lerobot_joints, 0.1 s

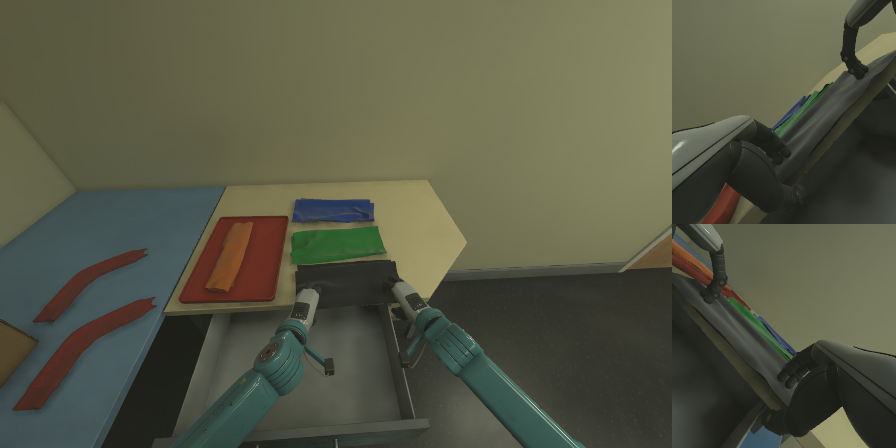R joints 8 26 -31 102 -8 -27 34, 508 -148 801, 48 15 -87, 82 27 50, 42, tips 15 18 124, 21 76 125, 4 76 125. L joints 9 11 -41 100 -39 -43 55, 491 58 801, 50 -7 -86, -86 12 -50, 42, tips 15 -19 124, 21 -75 125, 4 -76 125. Torso joints 324. Base. Head 0 41. Camera 146 0 1388, 75 0 -66, 0 -100 0
{"right_j1.pos": 8.4, "right_j2.pos": 26.2, "right_j3.pos": -30.8, "right_j4.pos": 101.7, "right_j5.pos": -8.3, "right_j6.pos": -26.7, "right_j7.pos": 34.4, "right_grip.pos": 44, "right_thumb_x.pos": 15.0, "right_thumb_y.pos": 18.2, "right_thumb_z.pos": 124.1, "right_index_x.pos": 21.0, "right_index_y.pos": 75.5, "right_index_z.pos": 125.4, "right_middle_x.pos": 4.2, "right_middle_y.pos": 75.8, "right_middle_z.pos": 125.2, "left_j1.pos": 8.7, "left_j2.pos": 11.3, "left_j3.pos": -40.6, "left_j4.pos": 99.8, "left_j5.pos": -39.1, "left_j6.pos": -42.6, "left_j7.pos": 54.8, "left_grip.pos": 43, "left_thumb_x.pos": 14.7, "left_thumb_y.pos": -19.0, "left_thumb_z.pos": 123.8, "left_index_x.pos": 21.4, "left_index_y.pos": -75.5, "left_index_z.pos": 125.4, "left_middle_x.pos": 4.2, "left_middle_y.pos": -75.9, "left_middle_z.pos": 125.1, "t1.pos": 324.3, "forward.pos": 0.0, "left.pos": 0.0, "turn_left.pos": 0.0, "pan.pos": 0.0, "tilt.pos": 41.2}

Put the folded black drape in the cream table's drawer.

{"right_j1.pos": 7.6, "right_j2.pos": 26.2, "right_j3.pos": -30.6, "right_j4.pos": 102.3, "right_j5.pos": -8.6, "right_j6.pos": -26.7, "right_j7.pos": 34.4, "right_grip.pos": 44, "right_thumb_x.pos": 15.2, "right_thumb_y.pos": 17.9, "right_thumb_z.pos": 124.1, "right_index_x.pos": 21.0, "right_index_y.pos": 75.5, "right_index_z.pos": 125.3, "right_middle_x.pos": 4.3, "right_middle_y.pos": 75.5, "right_middle_z.pos": 125.2, "left_j1.pos": 8.3, "left_j2.pos": 11.3, "left_j3.pos": -40.6, "left_j4.pos": 100.0, "left_j5.pos": -39.4, "left_j6.pos": -42.5, "left_j7.pos": 54.9, "left_grip.pos": 43, "left_thumb_x.pos": 14.8, "left_thumb_y.pos": -19.5, "left_thumb_z.pos": 123.8, "left_index_x.pos": 21.4, "left_index_y.pos": -74.7, "left_index_z.pos": 125.4, "left_middle_x.pos": 4.3, "left_middle_y.pos": -74.8, "left_middle_z.pos": 125.1, "t1.pos": 324.2, "forward.pos": -0.2, "left.pos": -0.1, "turn_left.pos": 0.0, "pan.pos": 0.0, "tilt.pos": 41.2}
